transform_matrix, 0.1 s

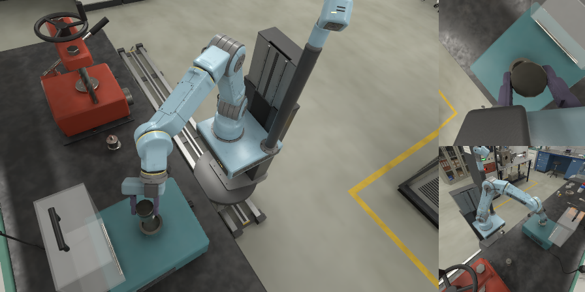R 560 329 239, 33 54 -78, 85 -52 0, 46. Base. Camera 595 599 923, -36 -44 -82, -84 53 9
matrix: 0.406 0.852 0.331 0.560 0.662 -0.524 0.536 0.329 0.630 0.001 -0.776 0.239; gripper: 0.046
base: 0.000 0.000 0.000

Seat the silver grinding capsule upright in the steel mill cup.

matrix: 0.388 0.866 0.314 0.562 0.673 -0.499 0.546 0.337 0.630 0.000 -0.777 0.225; gripper: 0.034
